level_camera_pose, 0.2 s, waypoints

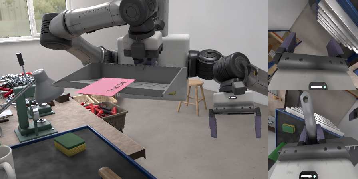R 30 145 700, 11 95 28, 92 1 -38, 22. L 251 294 591, -6 87 -50, -91 16 38, 94. Base. Camera 660, -1 28 96, 100 3 0
R507536425511595528592501462022 L563574398494587450409516538094 B500500500

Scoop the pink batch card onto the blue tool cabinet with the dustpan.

R507536425511596527592500462000 L563573398
